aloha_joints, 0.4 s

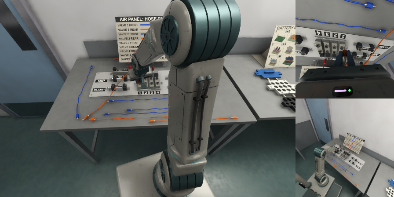R joints 9 13 12 122 -12 19 12, 553 9 139, 44 -1 -90, 0 100 -1, 13. Torso joints 499. Base. Camera -3 127 656, 61 -19 -77, -30 -96 0
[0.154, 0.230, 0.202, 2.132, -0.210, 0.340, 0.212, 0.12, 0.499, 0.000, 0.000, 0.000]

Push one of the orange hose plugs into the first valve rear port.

[-0.353, 0.309, -0.336, 2.126, -0.569, 0.105, 0.794, 0.00, 0.499, 0.000, 0.000, 0.000]
